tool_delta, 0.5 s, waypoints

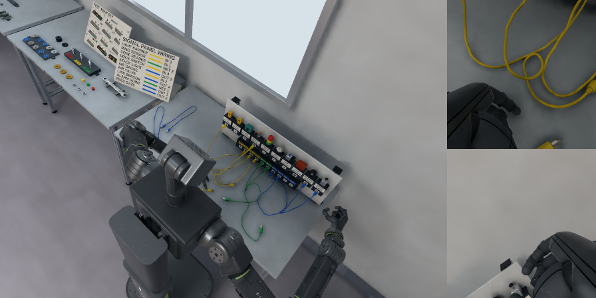R 557 999 508, -22 26 94, 97 -1 23, 14, tips 14 21 91, 14 59 92, 5 36 63, -8 34 55, -18 32 50. L 83 1357 785, 51 69 -51, -13 -53 -84, 53, tips 12 6 104, 13 -83 105, 5 -37 62, -8 -34 55, -18 -33 50. Base. Camera 1390, 10 79 60, 99 -13 0

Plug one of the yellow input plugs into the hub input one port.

R500500501500500500501t500500500i500500500m500500500r500500500l500500499 L488512504529503512472t501480487i501520487m500500500r500500500l500500500 B500500500
